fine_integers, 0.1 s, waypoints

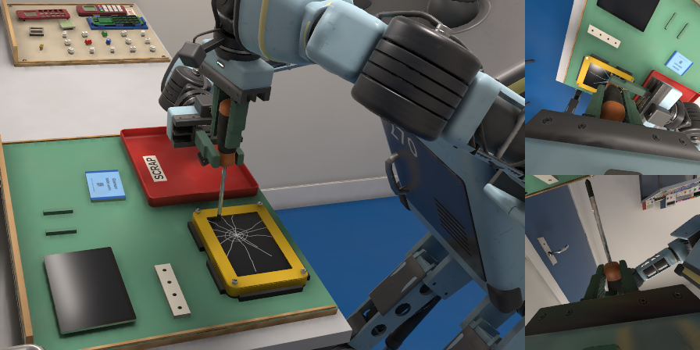R 430 -20 191, -2 100 -1, -100 -2 1, 25. L 435 -19 231, 3 1 -100, 23 -97 0, 29. Base. Camera 758 813 708, -36 -78 -52, -93 35 13
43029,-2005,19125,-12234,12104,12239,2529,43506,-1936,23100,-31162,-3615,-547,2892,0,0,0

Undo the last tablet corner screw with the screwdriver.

43106,-2075,19175,-12239,12138,12247,0,43386,-1921,23088,-31199,-3619,-471,0,42,-2,-6
